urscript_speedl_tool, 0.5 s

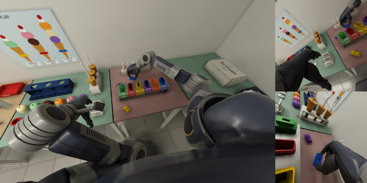R -42 542 523, 0 100 1, -91 0 40, 18, tips 15 23 124, 15 68 125, 6 44 70, -10 40 62, -21 39 56. L -216 397 160, 0 100 0, 36 0 -93, 96, tips 15 12 123, 21 -106 124, 4 -106 125, -13 -107 122, -28 -104 102. Base. Camera 1421, 0 82 57, 100 0 0

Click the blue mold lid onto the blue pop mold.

speedl(in_tool([-0.030, -0.200, -0.138, -0.02, 0.03, 0.79]), a=5) # right
rq_move(247) # right
set_thumb([0.000, 0.002, 0.000]) # right
set_index([0.000, 0.000, 0.000]) # right
set_middle([0.000, 0.000, -0.009]) # right
set_ring([0.000, 0.001, -0.006]) # right
set_little([-0.001, 0.002, -0.007]) # right
speedl(in_tool([0.001, 0.000, 0.000, 0.00, 0.00, 0.00]), a=5) # left
rq_move(0) # left
set_thumb([0.000, 0.000, 0.000]) # left
set_index([0.000, 0.000, 0.000]) # left
set_middle([0.000, 0.000, 0.000]) # left
set_ring([0.000, 0.000, 0.000]) # left
set_little([0.000, 0.000, 0.000]) # left
set_base([0.000, 0.000, 0.000])
